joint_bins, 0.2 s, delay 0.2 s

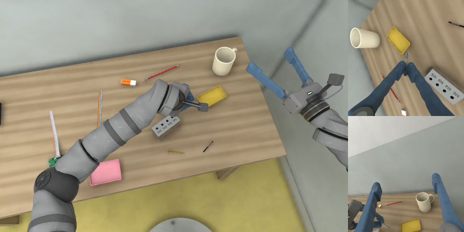R joints 8 65 -6 125 37 -32 -124, 611 -336 332, 95 30 -7, 28 -95 -14, 124. L joints 68 9 -72 79 -145 82 -88, 630 -120 117, 31 -40 -86, -69 53 -50, 5. Camera 258 13 919, 37 -8 -92, -19 -98 1

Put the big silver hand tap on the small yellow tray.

128 128 128 128 128 128 128 255 116 114 147 105 131 114 160 0
